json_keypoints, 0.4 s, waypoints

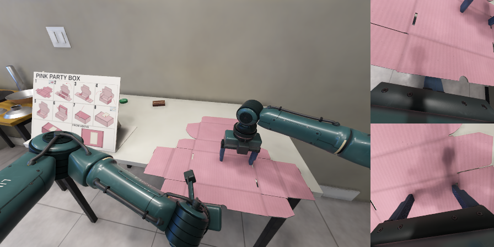R 513 -194 795, 8 -1 -100, -18 -98 0, 95. L 356 -58 755, 55 -26 -79, -23 -96 15, 0. Base. Camera 117 0 1213, 84 -1 -54, -1 -100 0
{"right": {"points": [503.2, -192.8, 915.1, 523.1, -137.9, 795.5, 502.0, -251.1, 795.5]}, "left": {"points": [289.5, -27.2, 850.3, 353.7, -67.7, 756.9, 358.4, -48.5, 753.9]}, "base": [0.0, 0.0, 0.000]}

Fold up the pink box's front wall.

{"right": {"points": [502.1, -192.4, 902.1, 523.5, -138.0, 782.5, 501.7, -251.1, 782.6]}, "left": {"points": [296.3, -27.9, 905.5, 360.2, -68.6, 811.9, 365.0, -49.1, 808.9]}, "base": [0.0, -0.3, 0.000]}
